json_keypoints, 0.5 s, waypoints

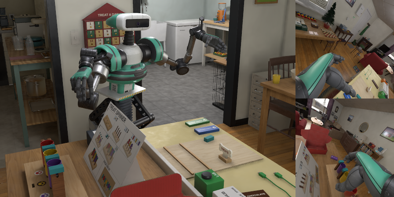R 415 -656 1150, 29 -20 -94, 39 -87 31, 78, tips 15 0 124, 24 93 125, 6 94 125, -10 41 66, -22 39 59. L 476 317 1219, 55 -74 -37, -77 -63 12, 96, tips 15 12 123, 21 -106 124, 4 -106 125, -13 -107 122, -28 -104 102. Base. Camera 1434 -1521 1592, -60 74 -32, 78 63 -1
{"right": {"points": [379.6, -631.9, 1261.7, 395.4, -613.2, 1134.4, 433.8, -698.7, 1164.7], "thumb": [15.1, 0.0, 123.9], "index": [23.8, 93.2, 125.2], "middle": [6.4, 93.6, 125.4], "ring": [-9.8, 40.7, 65.5], "little": [-21.7, 38.7, 59.3]}, "left": {"points": [409.8, 406.1, 1264.3, 432.0, 280.2, 1226.6, 520.7, 353.6, 1212.3], "thumb": [15.1, 12.0, 123.1], "index": [21.1, -105.7, 124.2], "middle": [4.0, -106.2, 125.3], "ring": [-12.5, -106.9, 121.5], "little": [-28.1, -104.4, 102.2]}, "base": [0.0, 0.0, 0.000]}

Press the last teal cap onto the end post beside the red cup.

{"right": {"points": [379.0, -636.2, 1259.7, 394.9, -617.1, 1132.4, 433.3, -702.7, 1162.5], "thumb": [15.2, 0.2, 123.9], "index": [24.7, 93.6, 125.1], "middle": [6.7, 93.1, 125.4], "ring": [-9.8, 40.8, 64.9], "little": [-21.4, 38.6, 59.2]}, "left": {"points": [408.9, 402.1, 1266.1, 431.1, 276.3, 1227.9, 519.8, 349.8, 1214.0]}, "base": [24.5, 34.7, -0.056]}
